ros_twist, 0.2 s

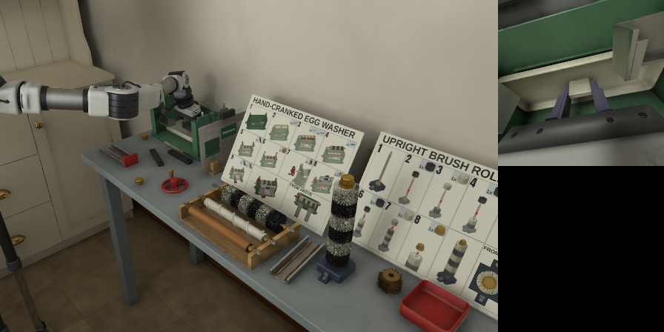R 855 260 821, 23 12 -97, -44 90 0, 36. Base. Camera 572 -1267 1529, 27 83 -49, 95 -32 0

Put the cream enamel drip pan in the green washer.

twist: {linear: {x: 0.005, y: 0.002, z: -0.021}, angular: {x: 0.00, y: 0.00, z: 0.00}}
gripper: {position: 0.021}
cmd_vel: {linear: {x: 0.000, y: 0.000}, angular: {z: 0.00}}
